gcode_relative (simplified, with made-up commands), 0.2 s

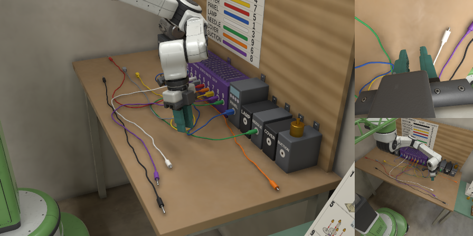R 529 -343 941, 9 -18 -98, -90 -43 -1, 24. Base. Camera 121 -1336 1553, 32 82 -48, 93 -37 -2

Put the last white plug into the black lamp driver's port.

G91 G1 X-23.3 Y-11.8 Z-7.7 A0.1 B0.4 C-7.7 S23.8
